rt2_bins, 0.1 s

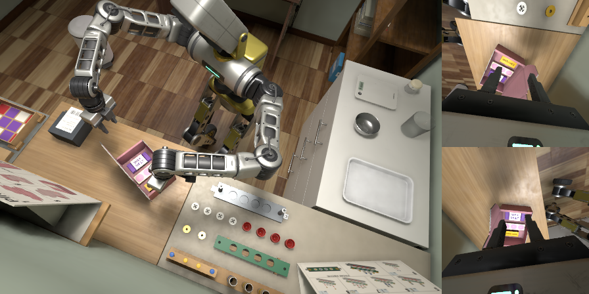R 519 -131 223, 1 5 -100, -96 -29 -3, 40. L 519 170 223, 7 -15 -99, 96 29 3, 55. Base. Camera 598 449 1057, -34 -25 -91, -69 72 6

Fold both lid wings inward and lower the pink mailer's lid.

0 139 132 127 130 131 113 161 141 123 128 130 130 114 126 128 128 128
